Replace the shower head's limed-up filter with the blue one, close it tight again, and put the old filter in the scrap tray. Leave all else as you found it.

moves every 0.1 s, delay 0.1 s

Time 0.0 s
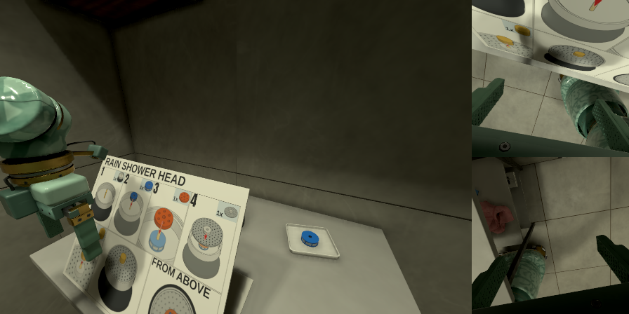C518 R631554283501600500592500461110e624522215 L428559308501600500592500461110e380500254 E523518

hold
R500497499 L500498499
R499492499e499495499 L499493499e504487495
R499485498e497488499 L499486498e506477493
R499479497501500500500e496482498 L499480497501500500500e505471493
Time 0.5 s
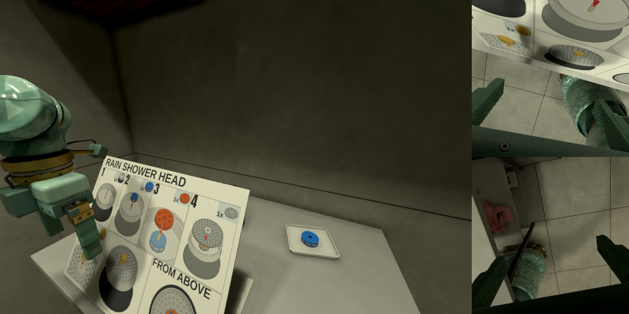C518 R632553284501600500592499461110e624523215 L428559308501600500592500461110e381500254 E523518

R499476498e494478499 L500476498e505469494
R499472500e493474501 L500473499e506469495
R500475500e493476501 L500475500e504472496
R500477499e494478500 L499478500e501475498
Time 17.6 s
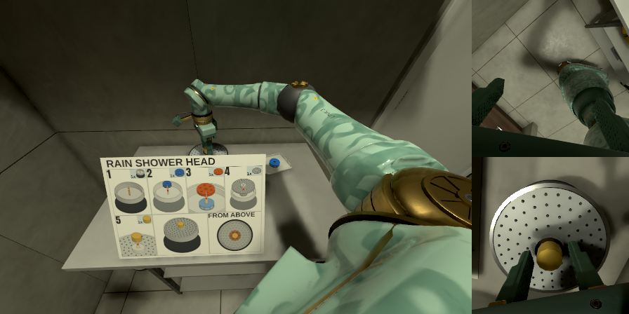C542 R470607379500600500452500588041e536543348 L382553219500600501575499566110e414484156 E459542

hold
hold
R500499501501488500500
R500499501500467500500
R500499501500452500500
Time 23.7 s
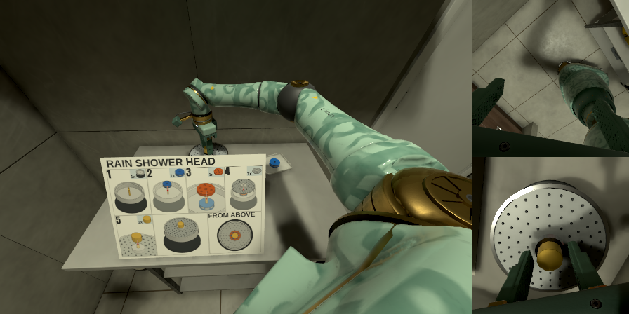C542 R470607378500600500456500590044e536543348 L382553219500600501575499566110e414484156 E459542

R500500500500532500500
R500500499500512500500
hold
R501499499500500500471
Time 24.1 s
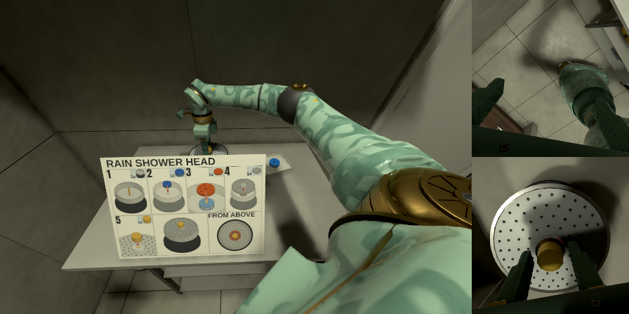C542 R470607379500600500504500600044e536545348 L382552219500600501575499566110e414484156 E459542

R501499500
hold
hold
R500499500500496500500
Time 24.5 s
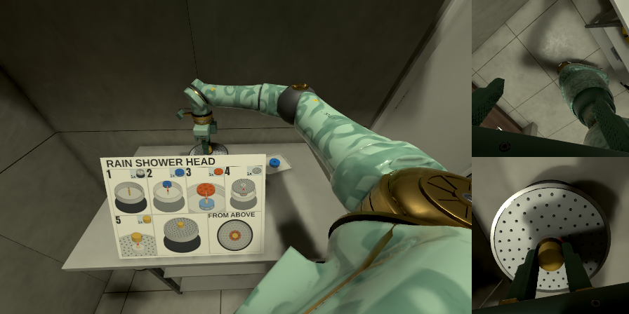C542 R470607378500600500504500600029e536545348 L382553219500600501575499566110e414484156 E459542

R500499500500477500500
R500499500500457500500
R501499500500448500500
R501499500500446500500
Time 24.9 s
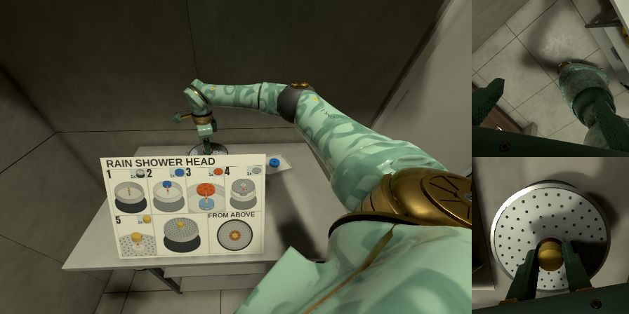C542 R470607378500600500463500593029e536544348 L382552219500600501575499566110e414484156 E459542

R500499501500445500500
R500499501500445500500
R500499501499445500500
R500499501499446500500
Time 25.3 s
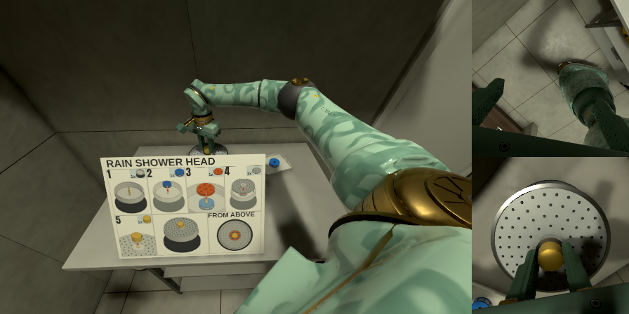C542 R470607378500600500404500528029e535541348 L382552219500600501575499566110e414484156 E459542

R500499501500445500500
R500499501500445501500
R499499501500446501500
R499499501500445501500
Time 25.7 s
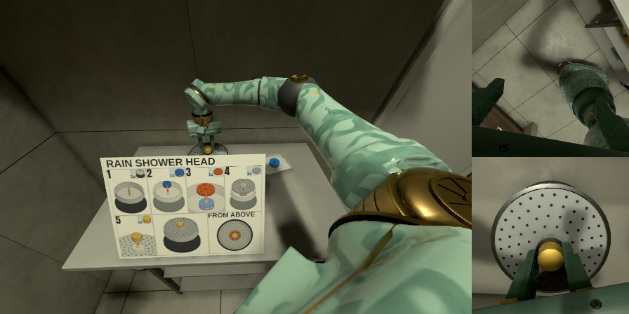C542 R471607378500600499409500460029e535539348 L382552219500600501575499566110e414484156 E459542

R499498501500445501500
R498498501500445501500
R498498501500445501500
R498498501499445501500
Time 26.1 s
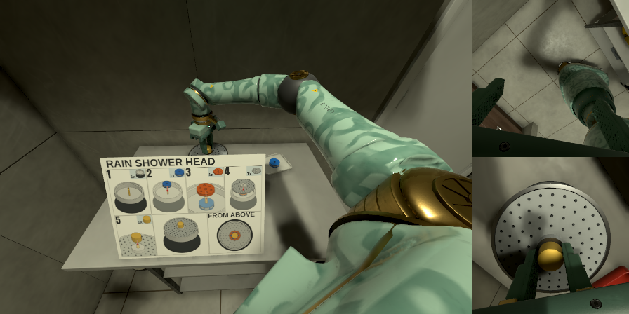C542 R471607378501600500466500406029e535538348 L382552219500600501575499566110e414484156 E459542

R498498500499445501500
R498498500499445501500
R498498500499445501500
R498498499499445501500
